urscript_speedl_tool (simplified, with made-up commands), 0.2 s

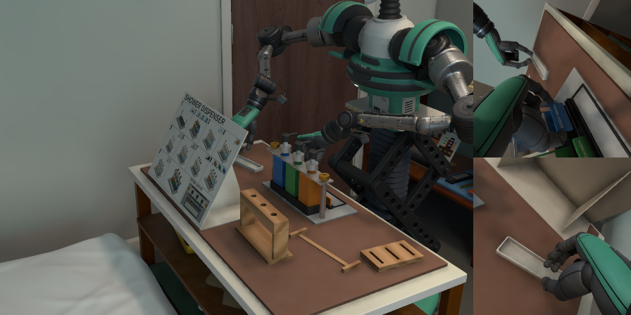R 18 749 1799, 0 100 0, -77 0 -64, 14, tips 15 33 124, 24 61 125, 6 61 125, -10 40 66, -22 39 60. L 183 739 1599, -46 85 -26, 47 -2 -88, 31, tips 14 -15 124, 15 -78 125, 6 -45 63, -10 -43 56, -22 -42 51. Base. Camera 1627, 0 40 92, 100 1 0

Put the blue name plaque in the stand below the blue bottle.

right: speedl(in_tool([0.000, 0.000, 0.000, 0.00, 0.00, 0.00]), a=5)
right: rq_move(220)
right: set_thumb([0.000, 0.000, 0.000])
right: set_index([0.000, 0.000, 0.000])
right: set_middle([0.000, 0.000, 0.000])
right: set_ring([0.000, 0.000, 0.000])
right: set_little([0.000, 0.000, 0.000])
left: speedl(in_tool([-0.001, -0.011, 0.008, 0.00, 0.00, 0.00]), a=5)
left: rq_move(212)
left: set_thumb([0.000, 0.000, 0.000])
left: set_index([0.000, 0.000, 0.000])
left: set_middle([0.000, 0.000, 0.000])
left: set_ring([0.000, 0.000, 0.000])
left: set_little([0.000, 0.000, 0.000])
set_base([0.000, 0.000, 0.00])
